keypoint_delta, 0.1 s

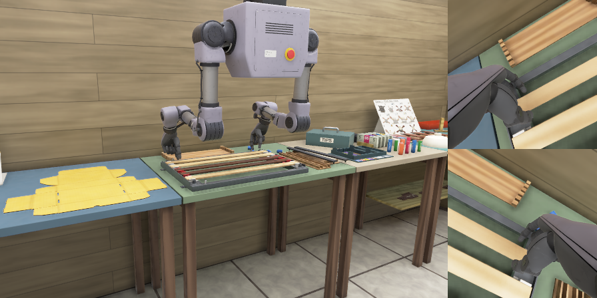R 184 398 1811, -1 93 -37, -44 33 84, 26, tips 15 18 124, 23 75 126, 5 43 74, -11 40 66, -27 38 59. L -225 404 1597, 31 93 -22, 42 -34 -84, 26, tips 15 -18 124, 23 -75 125, 5 -43 74, -11 -40 66, -27 -38 59. Base. Camera 462, 0 22 98, 100 0 0

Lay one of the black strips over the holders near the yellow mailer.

R500485500498503504498501505t500500500m500500500r500500500l500500499 L500500500502499496498502504t500500500i500500500m500500500r500500500l500500500 B500500500
